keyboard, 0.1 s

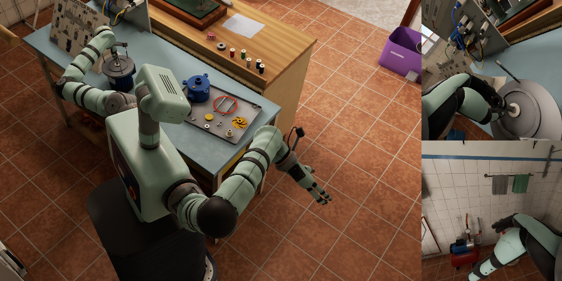R 316 958 598, 68 71 17, 26 -2 -96, 81, tips 13 -10 103, 18 89 104, 3 90 105. L -442 1238 1482, 0 100 0, 20 0 -98, 16, tips 13 -24 104, 20 -54 105, 5 -50 104. Base. Camera 1438, 1 79 62, 100 -1 0

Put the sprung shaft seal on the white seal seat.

L> f2 x15 thumb -1 -1 -1
